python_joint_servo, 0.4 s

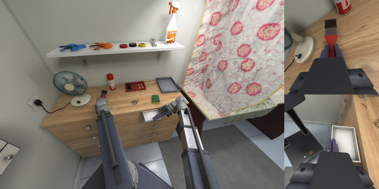R joints -25 95 95 49 -106 -103, 451 210 869, -56 54 -63, 70 71 -1, 2. L joints 60 6 6 -1 -33 -30, 355 700 889, 41 73 -55, 60 -67 -43, 22. Torso joints 530. Camera 31 48 1490, 64 42 -65, 55 -84 0
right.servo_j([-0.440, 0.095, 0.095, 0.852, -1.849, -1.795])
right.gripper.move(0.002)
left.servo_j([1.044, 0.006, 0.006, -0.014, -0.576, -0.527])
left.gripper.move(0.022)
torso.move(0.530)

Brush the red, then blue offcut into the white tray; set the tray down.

right.servo_j([-0.593, 0.090, 0.090, 0.892, -1.751, -1.740])
right.gripper.move(0.000)
left.servo_j([1.231, 0.009, 0.009, 0.672, -0.762, -1.392])
left.gripper.move(0.001)
